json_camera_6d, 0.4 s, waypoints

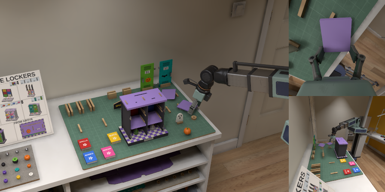R 250 62 1812, -23 71 66, 53 -47 70, 73. Base. Camera 1095, 1 -82 -57
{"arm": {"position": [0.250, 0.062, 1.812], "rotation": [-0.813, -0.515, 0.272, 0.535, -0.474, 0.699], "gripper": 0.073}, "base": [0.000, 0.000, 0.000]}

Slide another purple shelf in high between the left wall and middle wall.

{"arm": {"position": [0.245, 0.038, 1.751], "rotation": [-0.769, -0.550, 0.325, 0.600, -0.447, 0.663], "gripper": 0.064}, "base": [0.000, 0.000, 0.000]}
